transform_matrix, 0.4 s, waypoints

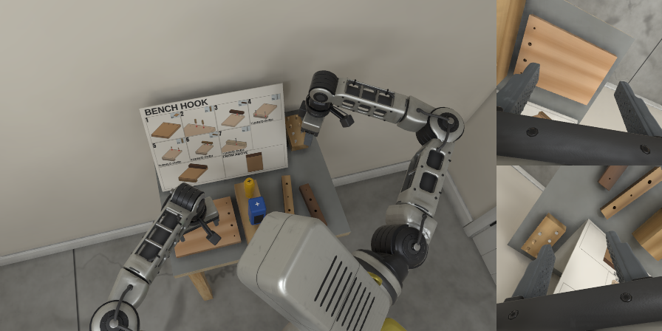R 411 -377 237, 0 0 -100, -39 92 0, 59. L 439 34 191, -1 0 -100, 31 95 0, 86. Base. Camera 104 177 1253, 32 -31 -90, -70 -71 0
right matrix: -0.921 -0.390 -0.003 0.411 -0.390 0.921 0.003 -0.377 0.002 0.004 -1.000 0.237; gripper: 0.059
left matrix: -0.949 0.315 -0.007 0.439 0.315 0.949 0.000 0.034 0.006 -0.002 -1.000 0.191; gripper: 0.086
base: 0.000 0.000 0.000

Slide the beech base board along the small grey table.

right matrix: -0.837 -0.548 -0.001 0.441 -0.548 0.837 0.003 -0.445 -0.001 0.003 -1.000 0.190; gripper: 0.033
left matrix: -0.967 0.255 -0.002 0.470 0.255 0.967 -0.005 0.007 0.001 -0.006 -1.000 0.099; gripper: 0.070
